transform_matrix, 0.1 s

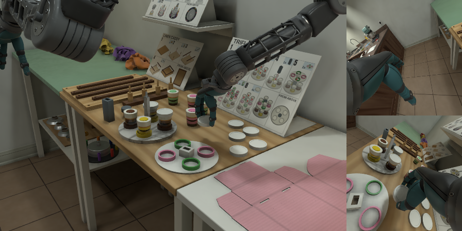R 177 -195 89, -1 0 -100, 82 -58 -1, 50, tips 15 12 124, 24 77 125, 6 78 125, -10 41 59. L 632 148 282, 0 0 -100, -100 0 0, 96, tips 15 12 123, 21 -106 124, 4 -106 125, -13 -107 122. Base. Camera -246 750 551, 46 -79 -40, -87 -50 -1
right matrix: 0.579 0.815 -0.012 0.177 0.815 -0.579 0.000 -0.195 -0.007 -0.009 -1.000 0.089; gripper: 0.050; thumb: 0.015 0.012 0.124; index: 0.024 0.077 0.125; middle: 0.006 0.078 0.125; ring: -0.010 0.041 0.059
left matrix: 0.000 -1.000 0.000 0.632 -1.000 0.000 0.000 0.148 0.000 0.000 -1.000 0.282; gripper: 0.096; thumb: 0.015 0.012 0.123; index: 0.021 -0.106 0.124; middle: 0.004 -0.106 0.125; ring: -0.013 -0.107 0.122
base: 0.000 0.000 0.000

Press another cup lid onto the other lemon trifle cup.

right matrix: 0.437 0.899 -0.006 0.208 0.899 -0.437 0.001 -0.183 -0.002 -0.006 -1.000 0.119; gripper: 0.035; thumb: 0.016 0.040 0.119; index: 0.023 0.063 0.123; middle: 0.006 0.065 0.122; ring: -0.010 0.042 0.056
left matrix: 0.000 -1.000 -0.001 0.632 -1.000 0.000 0.000 0.148 0.000 0.001 -1.000 0.282
